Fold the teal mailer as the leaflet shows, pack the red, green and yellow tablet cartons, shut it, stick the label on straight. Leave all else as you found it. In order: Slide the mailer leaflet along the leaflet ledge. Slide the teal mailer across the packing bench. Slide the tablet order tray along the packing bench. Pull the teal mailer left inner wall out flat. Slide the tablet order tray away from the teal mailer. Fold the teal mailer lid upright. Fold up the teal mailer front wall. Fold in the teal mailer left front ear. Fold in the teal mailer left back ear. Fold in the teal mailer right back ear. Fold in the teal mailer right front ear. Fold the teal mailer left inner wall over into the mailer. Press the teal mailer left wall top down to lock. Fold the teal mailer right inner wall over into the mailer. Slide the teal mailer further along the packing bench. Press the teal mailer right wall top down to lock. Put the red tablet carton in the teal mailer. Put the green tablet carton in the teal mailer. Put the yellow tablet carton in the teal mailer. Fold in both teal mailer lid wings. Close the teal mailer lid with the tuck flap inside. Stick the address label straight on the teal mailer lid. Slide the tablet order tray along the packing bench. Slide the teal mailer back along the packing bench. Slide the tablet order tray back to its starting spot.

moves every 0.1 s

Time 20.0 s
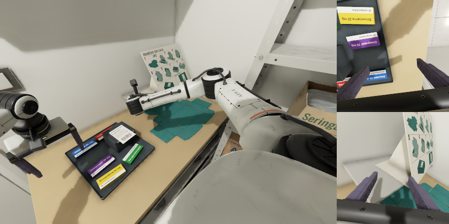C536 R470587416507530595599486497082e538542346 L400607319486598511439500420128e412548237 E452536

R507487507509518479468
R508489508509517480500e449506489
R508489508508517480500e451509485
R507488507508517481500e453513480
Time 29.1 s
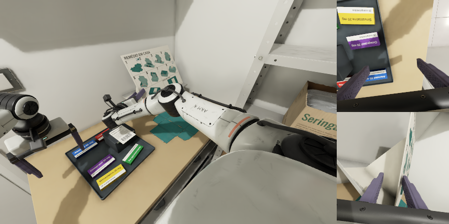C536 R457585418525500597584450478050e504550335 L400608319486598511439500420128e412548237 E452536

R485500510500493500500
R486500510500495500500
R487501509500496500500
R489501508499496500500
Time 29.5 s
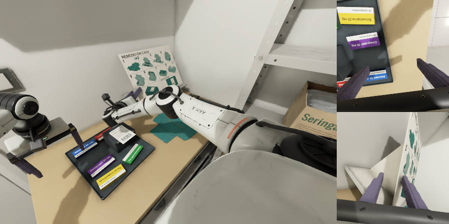C536 R451585422518500598585450484050e503551334 L400608319486598511439500420128e412548237 E452536

R493500506
R496500505500499500500
R498501500
R502501495
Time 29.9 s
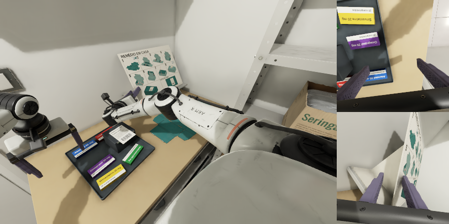C536 R450585423516500599585450486050e502552333 L400608319486598511439500420128e412548237 E452536

R507500483499501502500
R510499467497503504500
R518501461493507508500
R531504468489512513500e518486511
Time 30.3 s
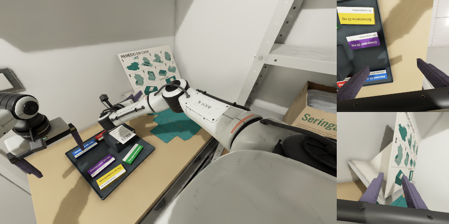C536 R456586409523509597589457484050e507548337 L400608319486598511439500420128e412548237 E452536

R545511479486516517460
R554518489483519521460
R557525496481521523460
R556532500481522523500
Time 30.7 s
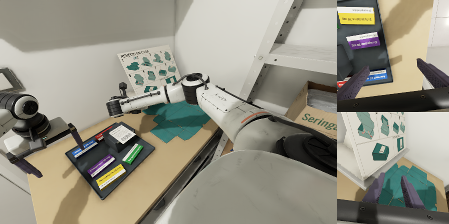C536 R479594405539543581592480466033e522545343 L400607319486598511439500420128e412548237 E452536

R552537503480521523460
R548538506480521523478
R545537509480521523500
R542536512480521524500
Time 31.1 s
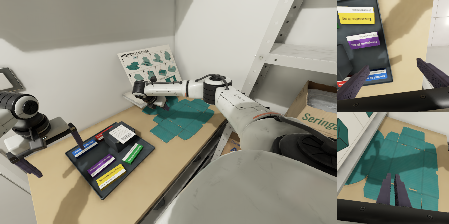C536 R500611408539578550581497442002e540548346 L400607319486598511439500420128e412548237 E452536

R530527510485516519500
R514512505493507509500
hold
hold
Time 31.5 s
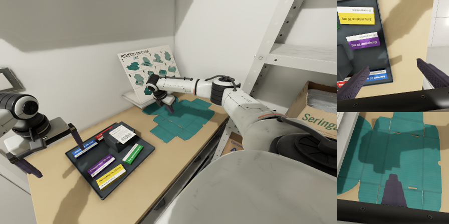C536 R505616410533587537575500433000e547549345 L400607319486598511439500420128e412548237 E452536

hold
hold
hold
hold
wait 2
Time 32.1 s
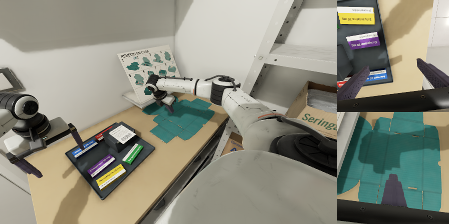C536 R505616410533587538575500434000e546549345 L400607319486598511439500420128e412548237 E452536

R500501499e501497500
R501501499
R501500500
hold
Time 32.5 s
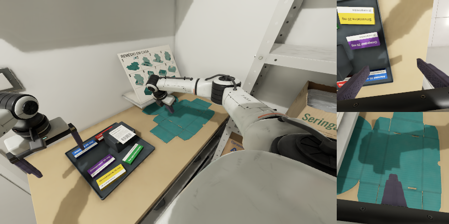C536 R506616410533587538575500434000e547548346 L400607319486598511439500420128e412548237 E452536

hold
R499522501 L500505501500500500460
R499542501 L501510503500500501460
R500537501 L501513504501500501460
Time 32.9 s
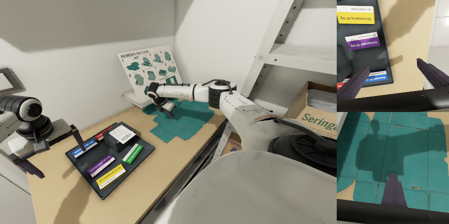C536 R505627410533587537575500434000e545552345 L400610320486598511439500420128e413549237 E452536

R500519501 L501512503501499501500
R500510500 L501511502
R500509500 L501511503501500501460
R500506500 L501512503501500501460
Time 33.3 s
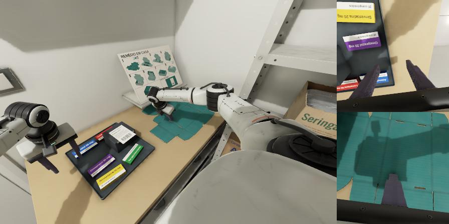C536 R505631411533586538575501434000e543554345 L400615321484598512440500420061e414552238 E452536

L501515503500500501460
L503525506501500502475
L504533507502500503500
L503529505502500502500
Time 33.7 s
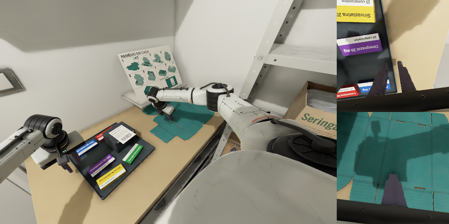C536 R505631411533586538575500434000e543554345 L402626323481597514440500420026e416557239 E452536

L501519503
L500512502
L500508501
hold
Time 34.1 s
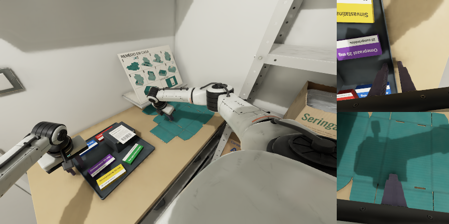C536 R505631411533586538575500434000e543554345 L402631324481597515440500420026e417560239 E452536

L500501501
L500500501500500500474
hold
hold
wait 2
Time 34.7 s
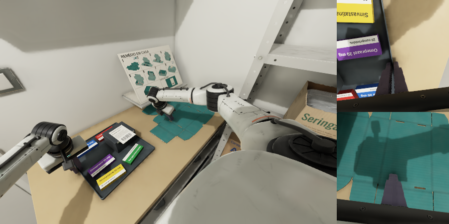C536 R505631411533586538575500434000e543554345 L402631323481597515440500420002e417560239 E452536

hold
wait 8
L501501503
hold
L501501503500500500500
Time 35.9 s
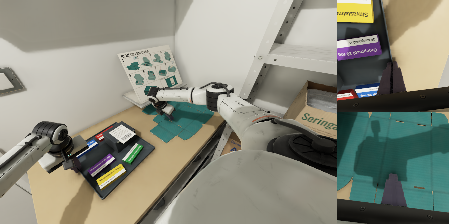C536 R505631411533586538575501434000e543554345 L402631324481597514440500420003e418560239 E452536

hold
hold
R498506498 L496503498
R496506495 L490505492
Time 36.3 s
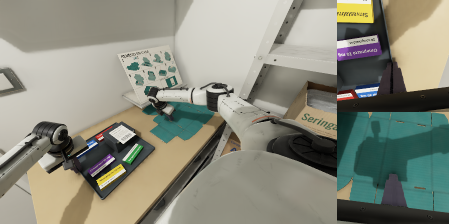C536 R505631411533586538575501434000e543554345 L402631323481597515440500420003e417560239 E452536

R494506487 L481506481e478503481
R492507477 L471507470
R491507465 L463508462
R489505456e508499500 L459507460
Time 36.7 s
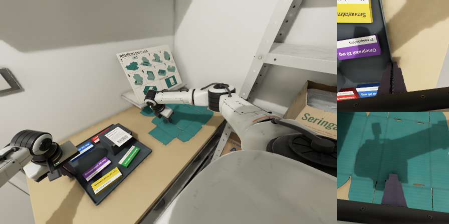C536 R502631403533586539575501434000e545555344 L397631317484597520439506421003e407562229 E452536

R488505451 L460506460
R490505451 L462505462
R492505452497501500500 L465505463
R492505452 L464505464
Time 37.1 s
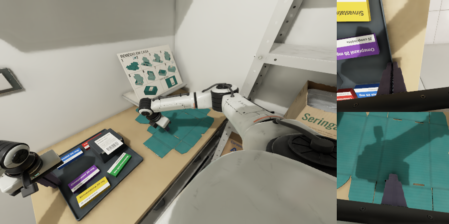C536 R498631383533586539575502433000e547555344 L388631308483597518439504421003e401563220 E452536

R490505452498501500500 L464505464
R490505452 L462505461
R490505452 L462505461e486496476
R490505452 L463505462
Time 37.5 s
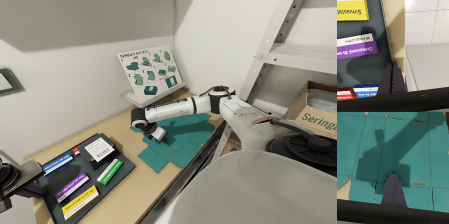C536 R494631365533586539574502433000e544557344 L379631299484597519438505421003e395563211 E452536

R494505451498501499500 L467506466
R501505452e491507498 L473505473
R510505456498501499500e497500500 L489503489
R519505460e503493502 L500501500497498501523
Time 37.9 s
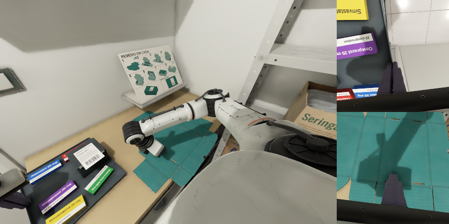C536 R494631347533586539573502432000e541559344 L373631292482597517439502421003e393562206 E452536

R520505469497501499500e505492502 L501501502
R515502481497503499500e504492502 L502501502499498500500
R511488495497509502500e510486503 L501500502
R508472508498516506500e519475504 L501497500500499500518
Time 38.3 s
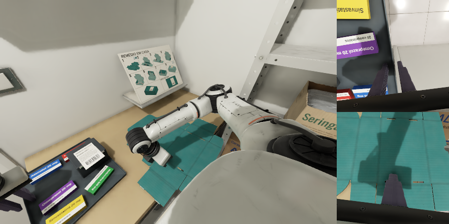C536 R500629338534587535569502428000e544554345 L374631293481597515440500420026e394562208 E452536

R505466517498524510500e525474502 L504477497501499498500
R504470521497530513500e531481499 L507457492501499496500
R505475524497534514500e534486497 L514451486502498492500
R504477525498536515500 L523455483504497488500
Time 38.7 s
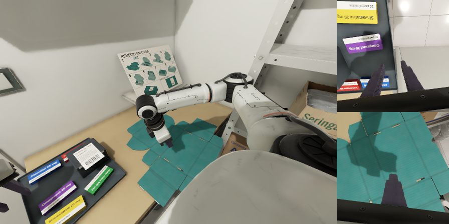C536 R502616347528594518532509406000e557545345 L377616290487598517442506419044e391557203 E452536

R503477526498537516500 L534464483505496485500
R504476527498537516500 L544474486505496483500
R504477528498536515500 L553486492505496482500e498505485
R503477529498536515500 L558494498505496482500
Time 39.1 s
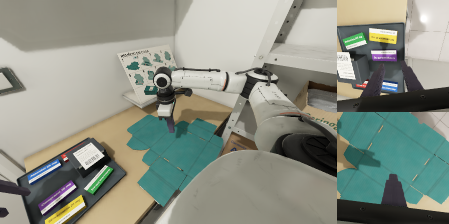C536 R504606359511599503474506404000e570541341 L395604284508597525450526417044e388557194 E452536

R503477529499537516500 L561500502505496482500
R503478527499534515500 L563503503505496482500
R502486517499521509500 L563503504506496483500
R500496506 L562503504506495483500
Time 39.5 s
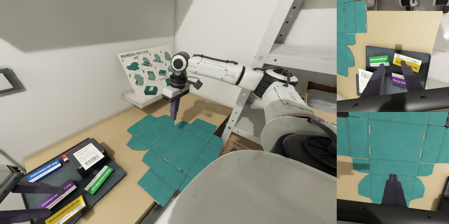C536 R505597369491600500433494426000e578540338 L422605285530589534464543417044e390565191 E452536

L562502504506496482500
R500501500 L562502504506496482500
L562501504506496483500
L557500504505497484500e511522497
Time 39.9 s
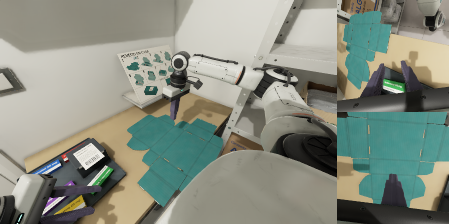C536 R505597370491600501433494426000e578540338 L450605287549575544483558420044e395577189 E452536

L535500502503498490500
hold
hold
L499500500
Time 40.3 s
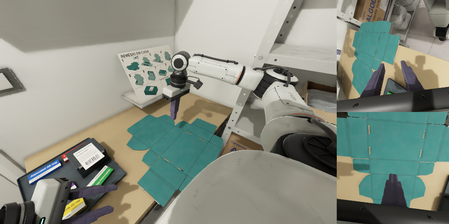C536 R505597370491600501433495426000e578540338 L459605287554570547490561421044e397580188 E452536

E502501
E518507
E547519
E581532
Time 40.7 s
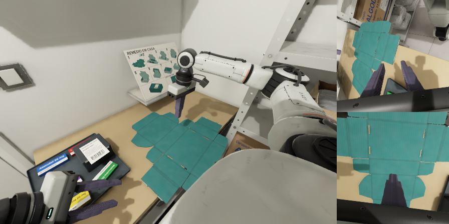C538 R515596369491600501428495431000e586539332 L463604290558570543484561422044e394579196 E456538

E606542
E616546
E607543
E581533
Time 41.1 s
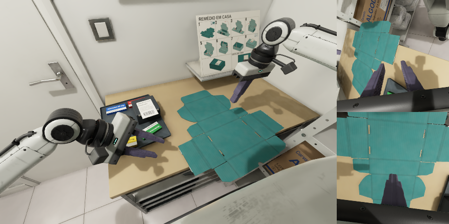C548 R577592349493600505405495470000e624535284 L495600302571570512451561438044e391575249 E483548

hold
hold
hold
hold
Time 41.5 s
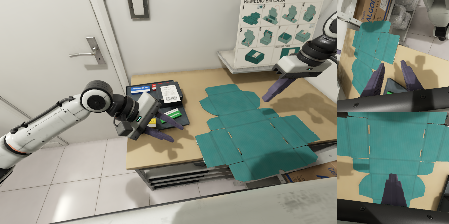C552 R595591336494600506401495486000e631534264 L507599303572570501442561446044e396574266 E492552

hold
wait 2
B497500502
B486499510
B471499521
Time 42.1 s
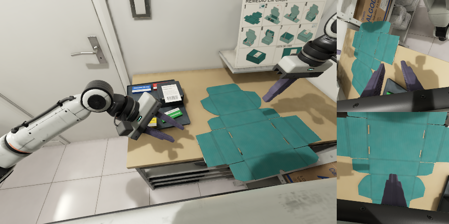C552 R595591336494600506401495486000e631534263 L507599302572570501442561446044e396573266 E492552

R499498498 B459499530
B457499531
B466499525
B482500513
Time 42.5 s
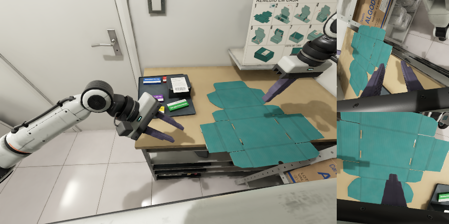C552 R595591336494600507401495486000e631534265 L507599303572570501442561446044e396574267 E492552

R502502502 B496500496
B502500477
L501501501 B502500464
R501500498 B501500462
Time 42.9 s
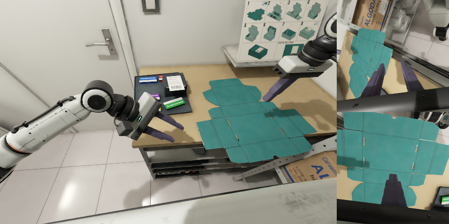C552 R595591336494600506401495486000e631534264 L507599302572570501442561446044e396574266 E492552

B500500473
hold
R498500501
L499500500
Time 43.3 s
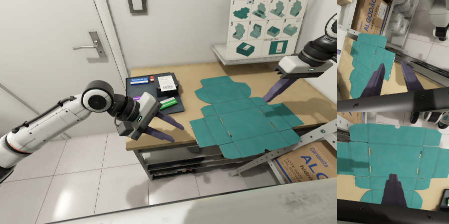C552 R595591336494600506401494486000e631534264 L507599303572570501442561446044e396574267 E492552

hold
hold
hold
R500500500500500500525 L508511501507505491500
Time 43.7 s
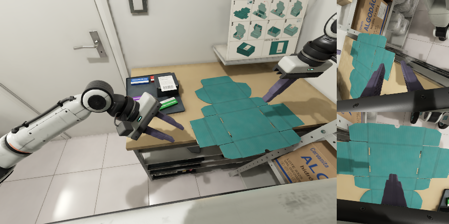C552 R595591336494600506401495486000e631534264 L508599303573568501442563448044e396574267 E492552

L516522502514509482500
L518526500517510479500
L517525497519509480500
L517526493520507482500
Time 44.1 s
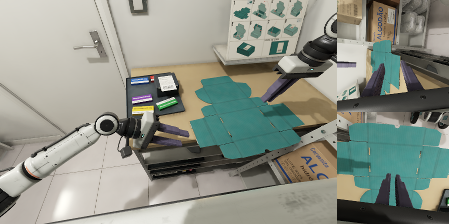C552 R595591336494600506401495486023e631534264 L515611302590543504459588475044e396587253 E492552

L517525490519503484500
L517524492517496487500
L518523496514489490500
L519521500509481493500
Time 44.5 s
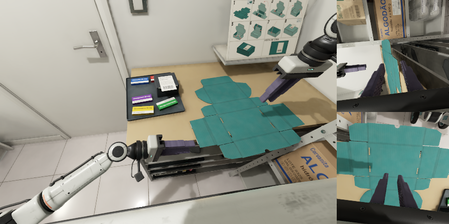C552 R595591336494600506401495486025e631534264 L523621299595523521478597493044e403599237 E492552

L521518505505477496500
L528509510502485497500
L535502515
L536501516
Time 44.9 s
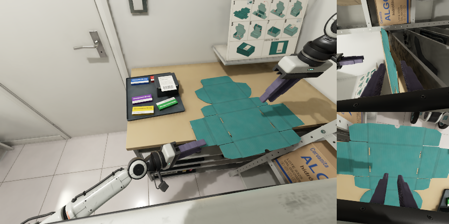C552 R595591336494600506401495486025e631534264 L536625304591518538483598493044e415606231 E492552

L531501513500500501460
L518500508500500501460
L505500503500500501460
hold
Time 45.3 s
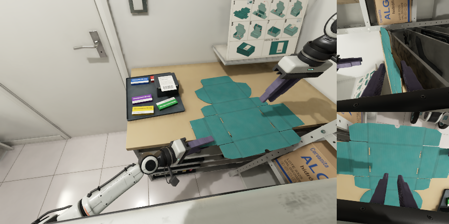C552 R595591336494600506401495486025e631534264 L543625307591519538482598493031e424608234 E492552

L499500499500500500460
L500500500500500500479
hold
hold
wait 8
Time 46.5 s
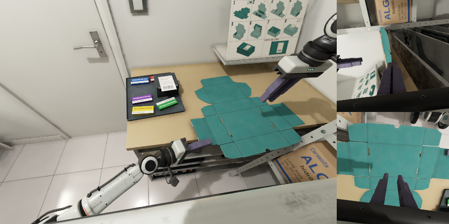C552 R595591336494600506401495486025e631534264 L543625307591519538482598493002e424608234 E492552

R499500500 L498501499
hold
hold
hold
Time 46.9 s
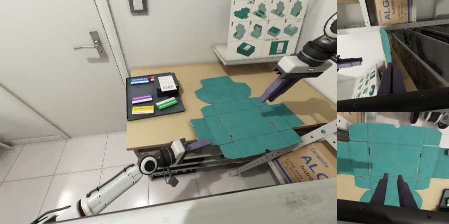C552 R595591336494600506401495486025e631534264 L542625307591519538482598493002e423607234 E492552

L499501502499504500500
L498501502500508500500
L497501498502507501500
L497502491506503501500
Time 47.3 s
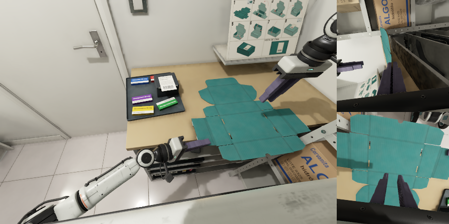C552 R595591336494600506401495486025e631534264 L542625306593519530481598497002e420605239 E492552

L496505487515500502500
L493508487524500503500
L490510492528500504500e514511460
L487510496528500505500e520510459
